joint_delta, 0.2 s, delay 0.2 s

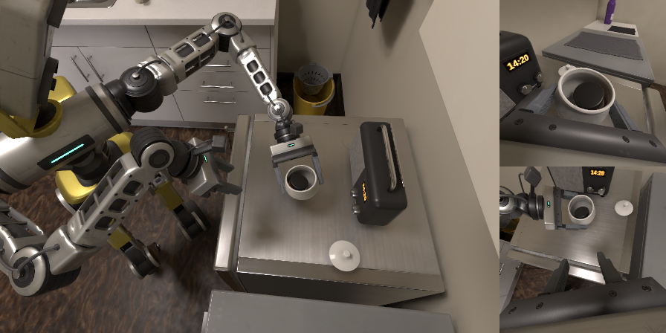R joints 87 -17 -65 79 -113 84 21, 379 253 206, 23 52 -82, 94 -35 4, 53. L joints 77 100 -95 111 -30 14 -78, 463 409 98, 84 -38 -40, -47 -87 -16, 88. Torso joints 362. Camera 653 125 748, -43 28 -86, 63 77 -6

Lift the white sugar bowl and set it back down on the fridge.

R549502494477584553521500 L532479452441639556514490 T499
